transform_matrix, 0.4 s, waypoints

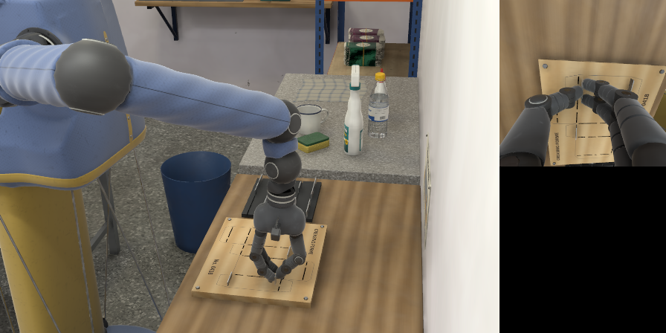R 699 -235 58, -7 -1 -100, -98 -16 7, 0, tips 0 -10 176, 15 8 177, -15 8 177. Base. Camera 1135 -1424 936, -34 83 -44, 93 36 -4
matrix: 0.158 -0.985 -0.074 0.699 -0.987 -0.158 -0.007 -0.235 -0.005 0.074 -0.997 0.058; gripper: 0.000; thumb: 0.000 -0.010 0.176; index: 0.015 0.008 0.177; middle: -0.015 0.008 0.177
base: 0.000 0.000 0.000

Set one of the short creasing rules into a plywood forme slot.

matrix: 0.158 -0.985 -0.074 0.699 -0.987 -0.158 -0.007 -0.233 -0.005 0.074 -0.997 0.059; thumb: 0.000 0.012 0.164; index: 0.015 -0.013 0.166; middle: -0.015 -0.012 0.167
